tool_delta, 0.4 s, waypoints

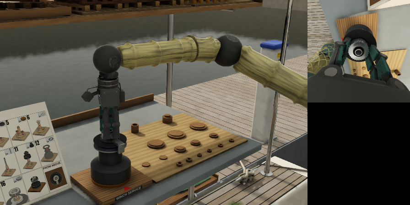R -136 482 1060, 0 100 -1, -28 1 96, 53. Camera 684, 0 34 94, 100 -1 0

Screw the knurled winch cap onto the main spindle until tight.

R500500500500501560490
